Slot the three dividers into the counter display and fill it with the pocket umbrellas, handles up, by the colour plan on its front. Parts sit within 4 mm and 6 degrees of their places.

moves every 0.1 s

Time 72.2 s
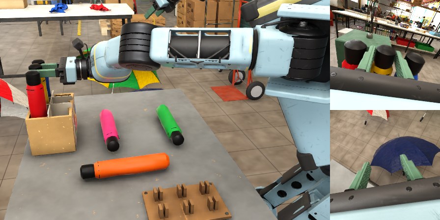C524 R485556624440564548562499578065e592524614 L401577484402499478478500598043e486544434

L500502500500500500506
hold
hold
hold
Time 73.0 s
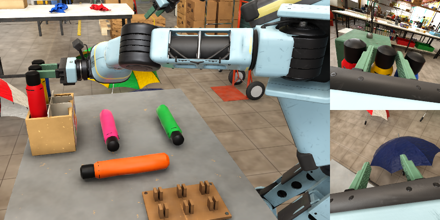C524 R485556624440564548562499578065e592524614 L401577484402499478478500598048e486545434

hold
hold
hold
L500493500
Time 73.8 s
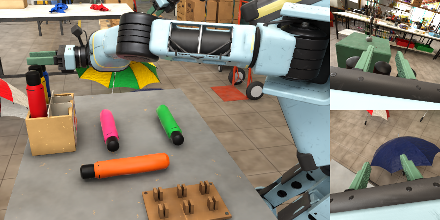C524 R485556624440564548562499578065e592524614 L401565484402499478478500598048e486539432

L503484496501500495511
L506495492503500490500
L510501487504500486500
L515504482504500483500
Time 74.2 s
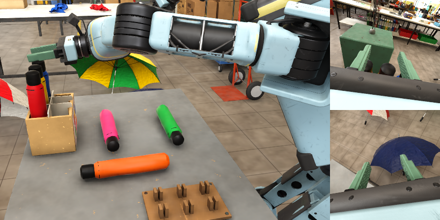C524 R485556624440564548562499578065e592524614 L405563480404517479478499598059e485533424

L518504479504500482500
L518505478504499482500e502487470
L518505478504499482500
L520507478504499482500
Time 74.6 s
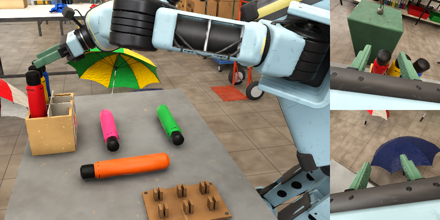C524 R485556624440564548562499578065e592524614 L413565470412543480477500597059e486528411

L520509477505499482500
L520516477505500481500
L520522478504500481500e505501473
L520528478504499482500e505504476
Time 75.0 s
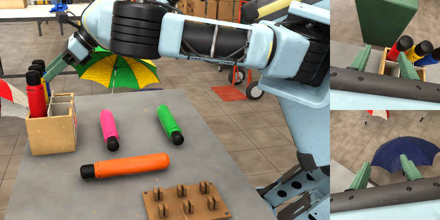C524 R485556624440564548562499578065e592524614 L422573460428567483477499597059e488528398

L520531478504499482500e505507477
L521533478504500482500
L521532478504500482500
L522532479504499482500
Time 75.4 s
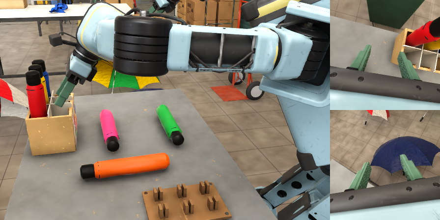C524 R485556624440564548562499578065e592524614 L431587450449585488476500597059e490532388

L522532479505499482500
L521531478505500481500
L521530478504500482500
L522531479504500482500e507508485
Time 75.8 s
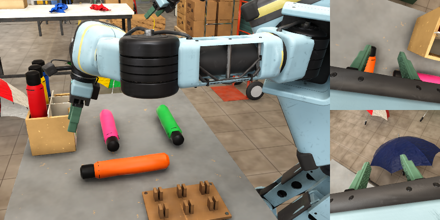C524 R485556624440564548562499578065e592524614 L441601441474596493476500597059e494538379

L521531481504499482500
L517529484504499483500
L513529487504500485500
L508527493502500491500
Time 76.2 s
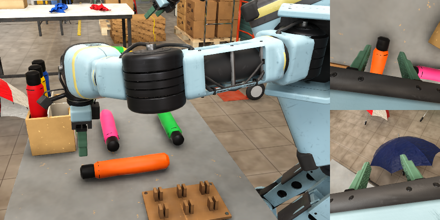C524 R485556624440564548562499578065e592524614 L448614434497600499475500597059e496542375

L504525497501500496500
L502518499500500498500
L500511500
hold
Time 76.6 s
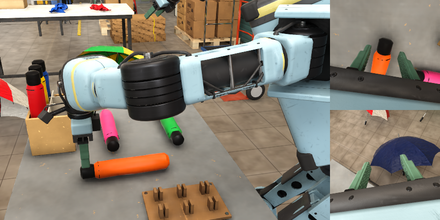C524 R485556624440564548562499578065e592524614 L449621434500600499475501597059e495546376

L500501500
hold
hold
L500506500
L500513500501500500500
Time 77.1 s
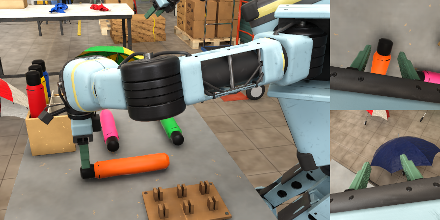C524 R485556624440564548562499578065e592524614 L449621434500600499475501597059e495546376

L501523500
L500528500e498508505
L500524500
L500515500500500500460
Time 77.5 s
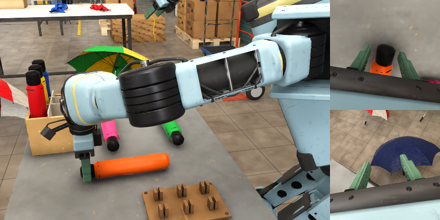C524 R485556624440564548562499578065e592524614 L449632434500600500475500597059e495550378

L500508500500500500460
L500503500500500500460
hold
L500500500
